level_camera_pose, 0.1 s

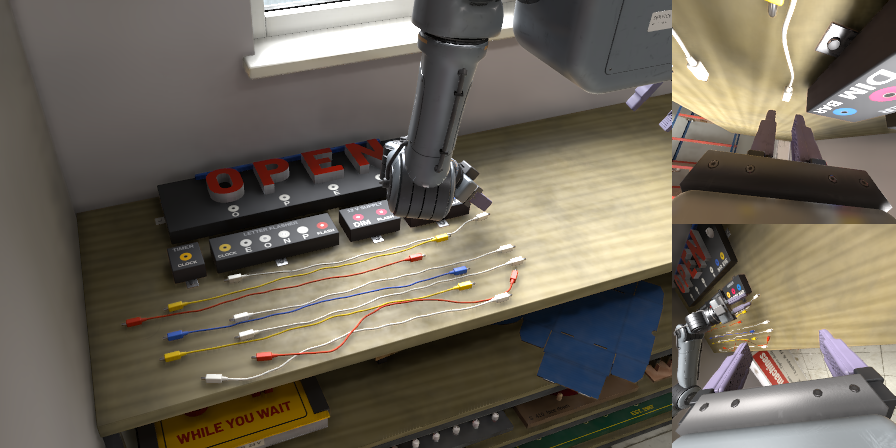R 636 658 1193, -53 85 -5, 84 53 12, 94. L 319 876 1198, 64 69 32, -44 0 90, 25. Base. Camera 897, 0 62 79, 100 0 0
R659664548447585495584553512094 L580719549564569532456500590025 B500500500

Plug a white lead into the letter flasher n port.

L580719549564569532455500590018
